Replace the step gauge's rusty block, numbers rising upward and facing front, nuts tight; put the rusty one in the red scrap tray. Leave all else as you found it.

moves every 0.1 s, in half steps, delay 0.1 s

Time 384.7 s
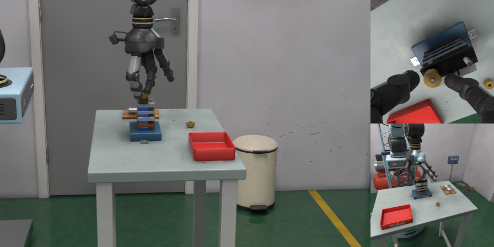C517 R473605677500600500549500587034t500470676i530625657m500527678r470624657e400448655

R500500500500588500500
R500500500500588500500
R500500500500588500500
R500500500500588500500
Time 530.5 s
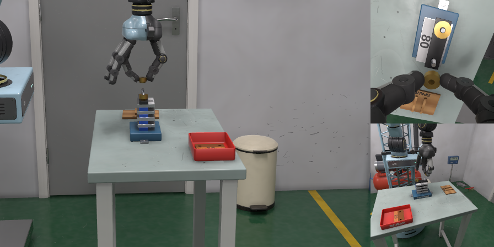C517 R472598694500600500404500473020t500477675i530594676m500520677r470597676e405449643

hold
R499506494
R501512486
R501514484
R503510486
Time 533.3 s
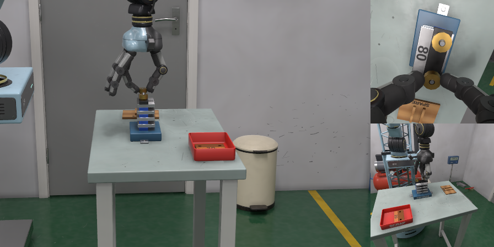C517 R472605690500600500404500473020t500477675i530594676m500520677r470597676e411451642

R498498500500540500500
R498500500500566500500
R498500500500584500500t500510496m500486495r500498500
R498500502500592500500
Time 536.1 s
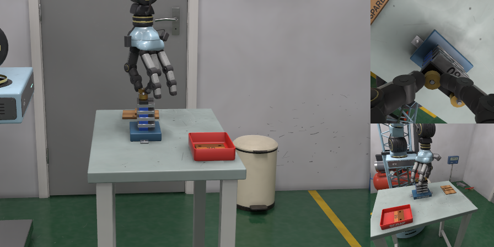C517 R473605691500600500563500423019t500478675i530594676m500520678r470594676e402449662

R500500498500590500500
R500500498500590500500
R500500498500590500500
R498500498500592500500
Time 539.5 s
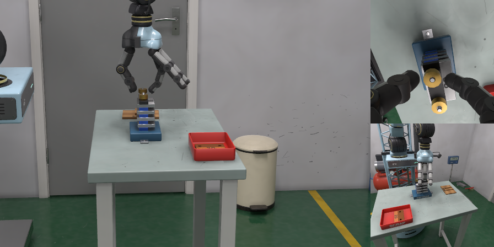C517 R472605691500600500600500491034t500470676i530624658m500528678r470624657e402449659

R500500500500414500500i500503497
R500500500500414500500
R500500500500412500500
R500500500500410500500
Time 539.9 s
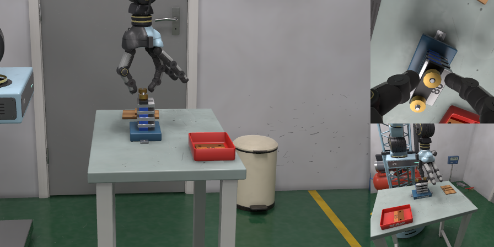C517 R472605691500600500585499552034t500470676i530622659m500528678r470624657e404449657

R500498498500410500500
R500500498498410500500
R500500500498410500500
R500500500500410500500
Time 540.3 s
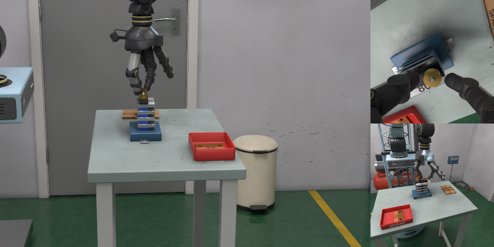C517 R472605691500600500535500594034t500470676i530622659m500528678r470624657e405449654

R500500500500412500500
R500500498500412500500
R500500500500410502500
R500500500500410502500
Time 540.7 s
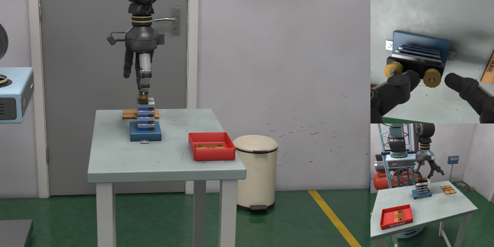C517 R472605691500600500471500596034t500470676i530622659m500528678r470624657e406449651

R500500500500410500500
R500500500500408500500
R498500500500408500500
R500502498500408500500
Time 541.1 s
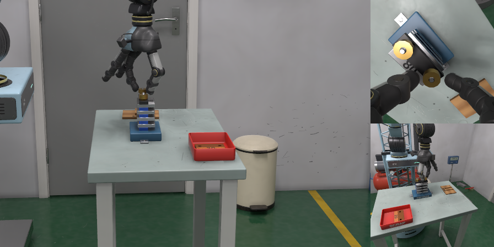C517 R472605691499600500417499556034t500470676i530622659m500528678r470624657e408450648

R500502498500406500500
R500500500500406500500
R500500500500424500500
R500500500500460500500
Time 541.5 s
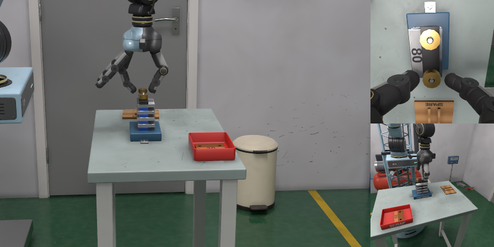C517 R472605691499600500400499491034t500470676i530622659m500528678r470624657e410451644

hold
R500500500
hold
Rt500503500i500502498m500496500
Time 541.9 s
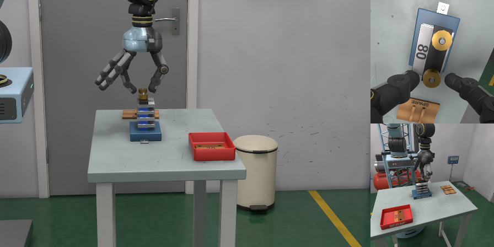C517 R472606691499600500404499473034t500470676i530622659m500528678r470624657e411451643

R500500500500502500500t500507500m500493500
Rt500510500
R500500500500502500500t500505500i500503497m500494500
R500500500500504500500t500501500m500494500
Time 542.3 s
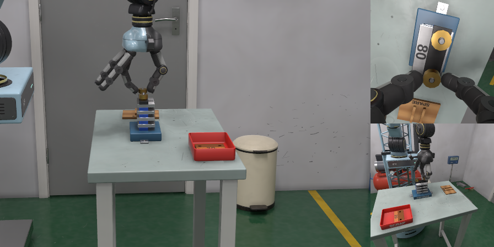C517 R472606691500600500403500475023t500476676i530621660m500522679r470624657e411451643

R498500500500508500500t500503499i500503497m500494498r500499501
R498500500500514500500t500508497i500499500m500488495r500494505
R500500500500524500500i500495504r500493506
R500500500500542500500t500506498i500493506m500494498r500492506
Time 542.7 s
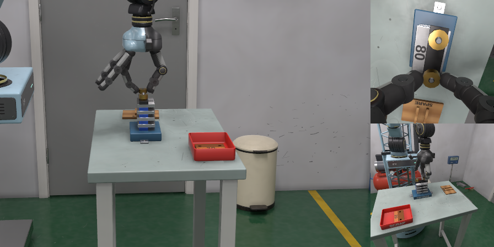C517 R472606691500600500402499482021t500476676i530618662m500520678r470622659e411451643

R500500500500568500500t500506498i500495504m500494498r500492506
R500500500500586500500t500507498i500497502m500491497r500492506
R500500500500592500500t500509497i500497502m500489496r500492505
R500500500500592500500i500497502m500487495r500492505
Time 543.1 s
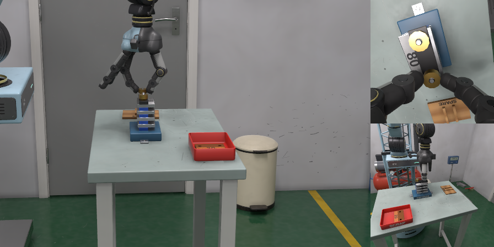C517 R472606691499600500406499533021t500476676i530611668m500520678r470613666e409450646

R500500500500590500500t500510496i500496503m500485494r500492505
R500500500500590500500t500511496i500496503r500492505
R500498500500590498500i500497502r500492505
R500498500500590500500i500499500r500491504
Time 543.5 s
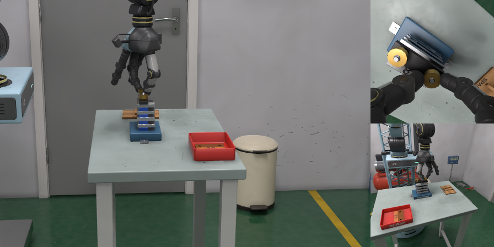C517 R472606691499600500446500584020t500477676i530608671m500520678r470603672e408450650

R498498500500590500500
R500500500500590500500
R498498500500590500500
R500498500500590500500
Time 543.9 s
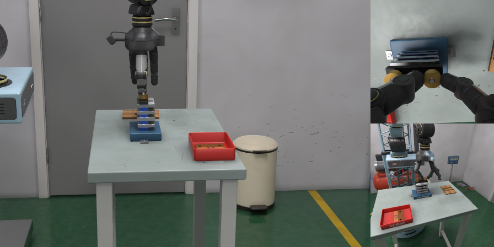C517 R472606691500600500509500600020t500477676i530602674m500520678r470595675e406449653

R500500500500590500500
R498498500500590500500
R498498500500590500500
R500500500500590500500
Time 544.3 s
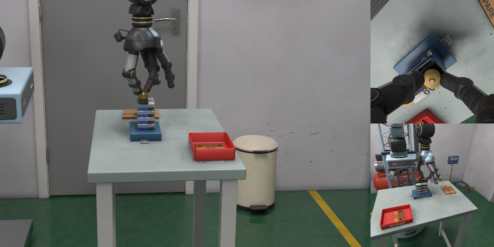C517 R472606691500600500569500573020t500477676i530601674m500520678r470595675e405449656

R500500500500590500500
R500498500500590500500
R498498500500590500500
R498500500500590500500
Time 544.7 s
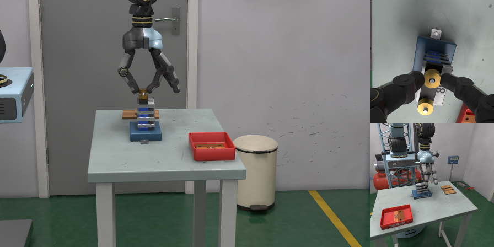C517 R472606691500600500599500515020t500477676i530601674m500520678r470595675e404449658

R500500500500590500500
R500498498500590500500
R500498498500590500500
R500500500500592500500
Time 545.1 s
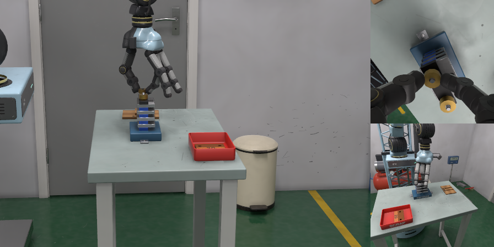C517 R472606691500600500587500451020t500477675i530601674m500520678r470595675e403449661

R500500500500590500500
R500498500500590500500
R498498500500590500500
R500500500500590500500
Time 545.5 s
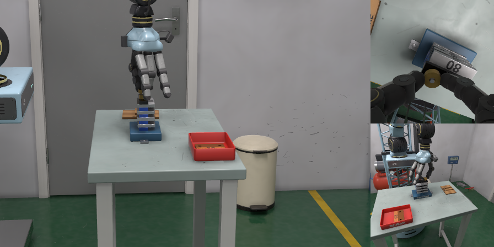C517 R472606691500600500538500408020t500478675i530601674m500520678r470595675e402449663

R500500500500590500500
R500500500500590500500
R498500500500590500500
R498498500500590500500
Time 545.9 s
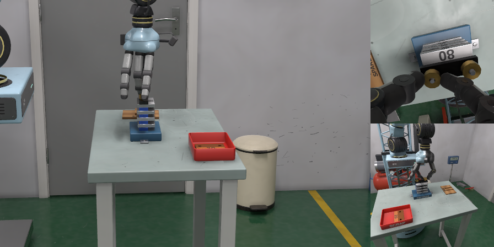C517 R472606691500600500473500404020t500478675i530601674m500520678r470595675e401449666

R500500500500590500500
R500500500500590500500
R500498498500574500500
R500500498500540500500
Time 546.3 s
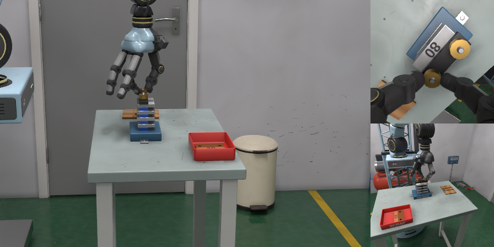C517 R472606691500600500420500440019t500477675i530601674m500520678r470595675e400450669

R500500500
Rt500508497m500487495r500499501
Rt500504498m500492497
Rt500502499i500504498m500495498
R498498500500496500500t500501500i500501500m500499500r500500499
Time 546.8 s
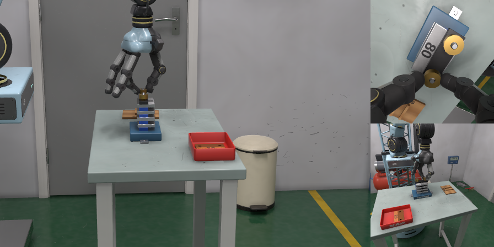C517 R472606691500600500414500448020t500477675i530601674m500520678r470595676e399450670

R498498500500488500500t500501500m500501500
R500500500500474500500t500499500r500501499
R500500500500454500500m500501500
R500498500498432500500t500499500m500501500
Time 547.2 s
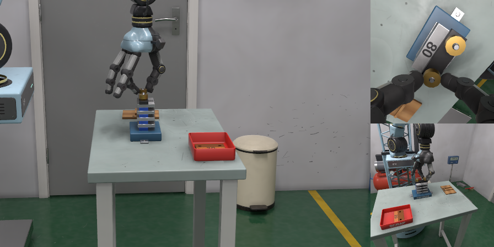C517 R472606691500600500420500440023t500476676i530600675m500522678r470595675e399450669

R500498498500416500500t500495500i500506497m500505500r500505498
R500498500500410500500t500494500i500509495m500505500r500513493
R500498498500410500500i500513491r500521488
R498498500500410500500t500498500i500517488
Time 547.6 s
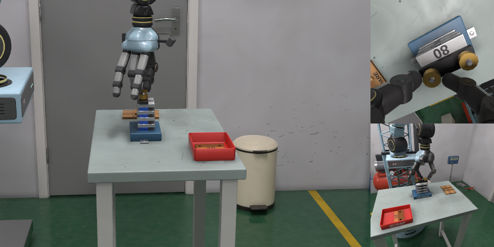C517 R472606691500600500464499407030t500472676i530604673m500525678r470600673e400449667

R500500500500410500500i500511492m500501500r500512492
R500500500500410500500i500510493r500509493
R500498500500410500500r500508494
R500498500500410500500i500505496
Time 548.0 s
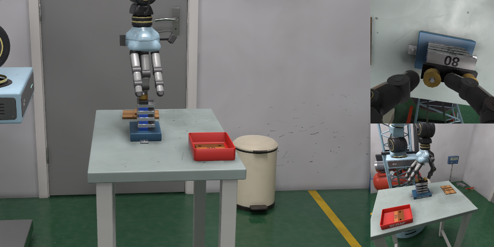C517 R472606691500600499529499404034t500470676i530617664m500527678r470618662e401449664

R500500500500412500500i500505496r500503497
R500500500500414500500i500505496
R498500500500414500500i500504496
R498500500500414500500r500501499
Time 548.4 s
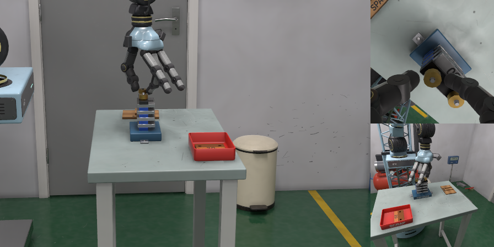C517 R472605691501600500581499442034t500470676i530622660m500527678r470623658e402449662

R500500500500414500500
R502500498500412502500
R500500498500412502500
R500500500500414500500
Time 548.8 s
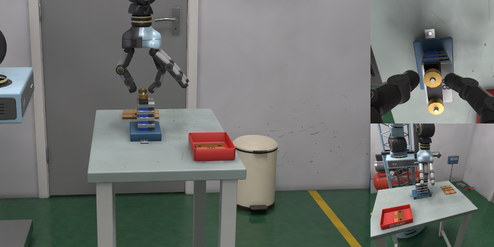C517 R472605691500600500600500502034t500470676i530624657m500527678r470625657e403449659

R500498500500414500500
R500498500500412500500
R500500500500412500500
R498500500500412500500
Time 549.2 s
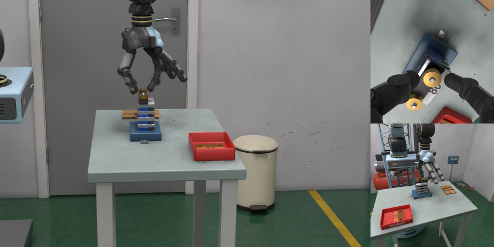C517 R472605691500600500579500562034t500470676i530625657m500527678r470625657e404449657

R500500498500410500500
R500500498500410500500
R500500500500410500500
R500500500500410500500
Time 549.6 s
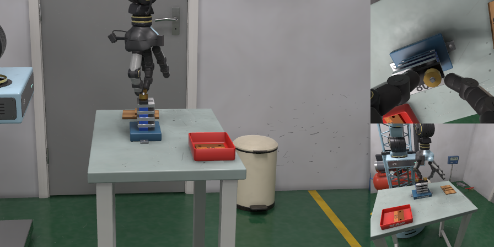C517 R472605691500600500524500597034t500470676i530625657m500527678r470625657e405449654

R500500500500410502500
R500500500500410502500
R500500500500410500500
R500500498500410498500
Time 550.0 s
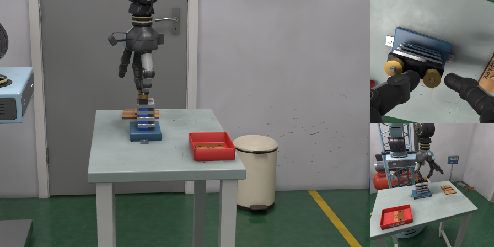C517 R472605691499600500459499591034t500470676i530625657m500527678r470625657e406449651

R500500498500410500500
R500500500498410500500
R500500500500410500500
R500500500500410500500
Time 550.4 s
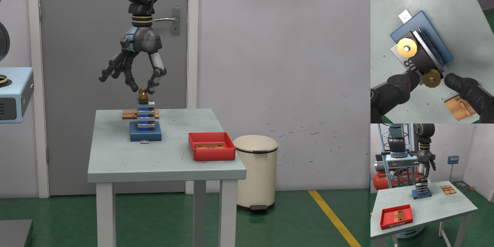C517 R472605691500600500412500547034t500470676i530625657m500527678r470625657e408450648

R500500500500408500500
R500502500500412500500
R500502500500444500500
hold
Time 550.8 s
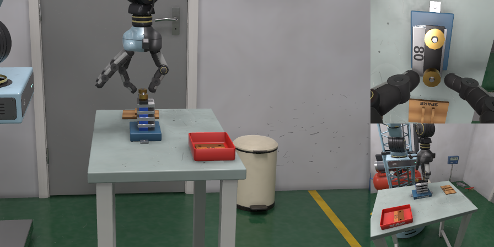C517 R472605691500600500402500482034t500470676i530625657m500527678r470625657e410450644

R500500500
hold
Rt500502500m500498500
Rt500505500m500495500
R500500500500502500500t500508500m500491500
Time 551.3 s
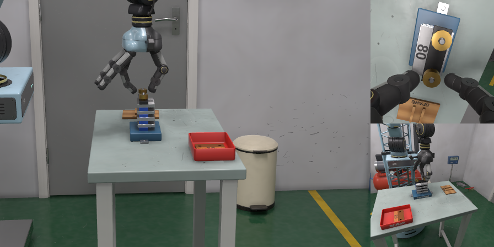C517 R472606691500600500404500474033t500470676i530625657m500527678r470625657e410451644

R500500500500504500500t500505500m500495500
R500500500500504500500t500505500m500495500
R498500500500506500500t500502499m500496498
R498500500500510500500t500506498i500495504m500490497r500496503
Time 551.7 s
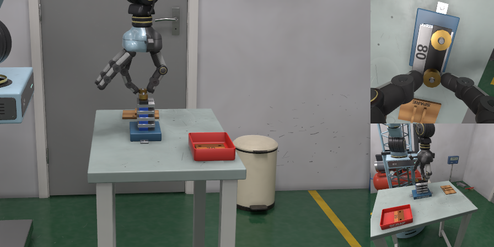C517 R472606691500600500403500476023t500475676i530625657m500522678r470625657e410451644

R500500500500520500500t500510496i500493506m500485494r500493506
R500500500500532500500t500511496i500493506m500485494r500493506
R500500500500556500500t500511496i500492506m500484494r500492506
R500500500500580500500i500492506r500492506
